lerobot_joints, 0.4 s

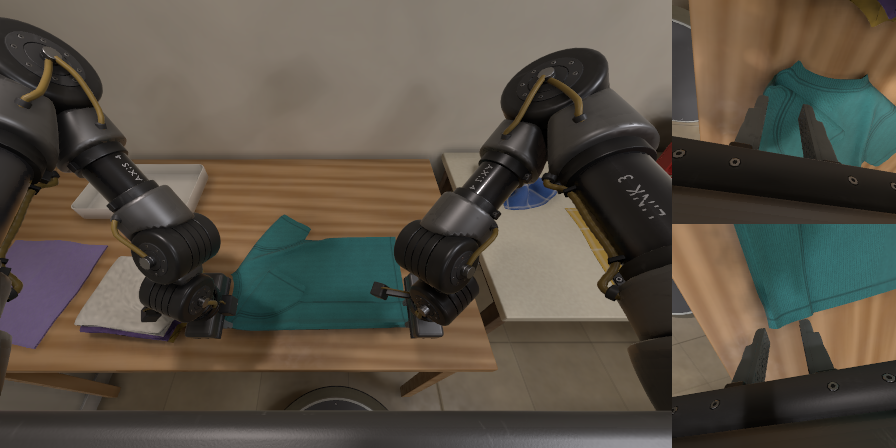R joints 97 5 -131 141 -65 -34 -51, 335 -158 67, 19 0 -98, 98 1 19, 34. L joints 103 15 -147 144 -47 -41 111, 334 233 65, 19 0 -98, 98 0 19, 34. Torso joints 729. Base. Head 0 52. Camera 125 0 648, 61 0 -79, 0 -100 0
{"right_j1.pos": 96.6, "right_j2.pos": 5.5, "right_j3.pos": -131.0, "right_j4.pos": 141.1, "right_j5.pos": -65.0, "right_j6.pos": -34.3, "right_j7.pos": -50.8, "right_grip.pos": 31, "left_j1.pos": 102.6, "left_j2.pos": 15.3, "left_j3.pos": -147.0, "left_j4.pos": 143.7, "left_j5.pos": -47.1, "left_j6.pos": -40.9, "left_j7.pos": 110.9, "left_grip.pos": 31, "t1.pos": 729.5, "forward.pos": 0.0, "left.pos": 0.0, "turn_left.pos": 0.0, "pan.pos": 0.0, "tilt.pos": 52.1}

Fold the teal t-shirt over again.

{"right_j1.pos": 97.6, "right_j2.pos": 7.0, "right_j3.pos": -129.7, "right_j4.pos": 140.5, "right_j5.pos": -64.1, "right_j6.pos": -31.6, "right_j7.pos": -53.3, "right_grip.pos": 31, "left_j1.pos": 104.1, "left_j2.pos": 17.3, "left_j3.pos": -146.1, "left_j4.pos": 143.8, "left_j5.pos": -46.7, "left_j6.pos": -38.6, "left_j7.pos": 108.8, "left_grip.pos": 31, "t1.pos": 729.7, "forward.pos": 0.0, "left.pos": 0.0, "turn_left.pos": 0.0, "pan.pos": -0.1, "tilt.pos": 52.1}
